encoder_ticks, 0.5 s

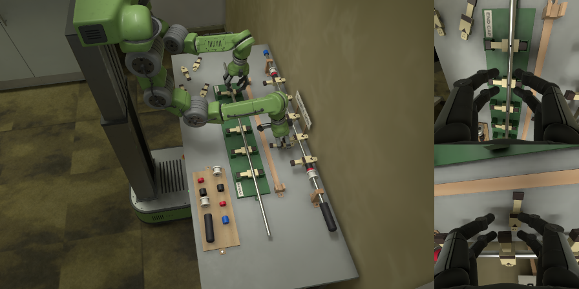R joints 10 6 29 71 141 113 47, 582 -295 61, 24 -7 -97, 8 100 -6, 39, tips 18 -28 146, 18 27 147, -18 27 147, -18 -27 146. L joints -29 -15 75 48 121 151 -33, 427 -5 135, -11 0 -99, 99 0 -11, 25, tips 19 21 147, 18 -21 146, -18 -20 146, -18 21 146. Torso joints 801. Base. Camera 179 -1058 1231, 9 56 -82, 99 -17 -1
2164,2116,2383,2858,3656,3330,2582,39,18,-28,146,18,27,147,-18,27,147,-18,-27,146,1723,1880,2905,2594,3425,3761,1677,25,19,21,147,18,-21,146,-18,-20,146,-18,21,146,801,0,0,2048

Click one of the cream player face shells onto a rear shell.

2206,2337,2320,2592,3679,3449,2415,39,18,-28,147,18,27,147,-18,27,147,-18,-27,146,1722,1876,2909,2596,3424,3762,1677,26,19,21,147,18,-21,147,-18,-20,146,-18,21,146,801,0,0,2048
